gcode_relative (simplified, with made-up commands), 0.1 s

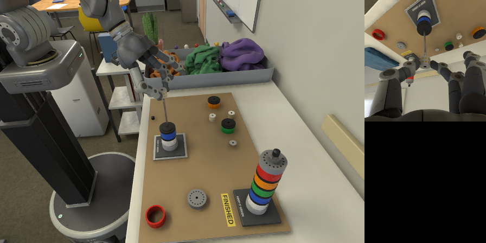R 491 -219 280, 45 -23 -86, 53 85 5, 20, tips 0 -23 175, 30 99 175, 0 20 177, -30 98 175. Base. Camera 520 -766 626, 4 75 -67, 99 -10 -5

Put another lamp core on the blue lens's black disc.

G91 G1 X-0.3 Y-0.1 Z-8.6 A0.0 B0.0 C0.0 S5.2
